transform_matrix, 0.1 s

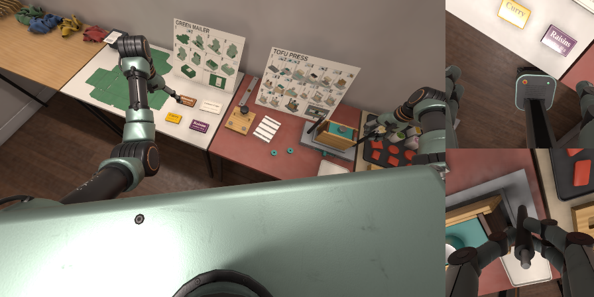R 389 -699 165, 0 0 -100, -70 -71 0, 6, tips 0 -10 146, 12 12 146, -12 13 146. L 589 192 265, 0 0 -100, 0 -100 0, 126, tips 0 75 145, 12 -74 147, -12 -74 147. Base. Camera 113 -9 832, 39 -4 -92, -11 -99 0
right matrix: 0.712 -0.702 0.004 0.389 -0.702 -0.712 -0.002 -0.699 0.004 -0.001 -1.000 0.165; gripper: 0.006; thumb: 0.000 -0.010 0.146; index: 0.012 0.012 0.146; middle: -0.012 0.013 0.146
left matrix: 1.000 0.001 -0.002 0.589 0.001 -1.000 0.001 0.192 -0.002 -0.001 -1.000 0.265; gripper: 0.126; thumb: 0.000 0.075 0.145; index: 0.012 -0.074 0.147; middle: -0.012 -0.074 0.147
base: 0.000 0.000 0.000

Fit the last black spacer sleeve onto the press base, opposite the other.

right matrix: 0.711 -0.703 0.010 0.389 -0.703 -0.711 -0.010 -0.699 0.014 0.000 -1.000 0.147; gripper: 0.000; thumb: 0.000 0.000 0.141; index: 0.012 0.004 0.143; middle: -0.012 0.005 0.143
left matrix: 1.000 0.001 -0.002 0.589 0.001 -1.000 0.000 0.192 -0.002 0.000 -1.000 0.265
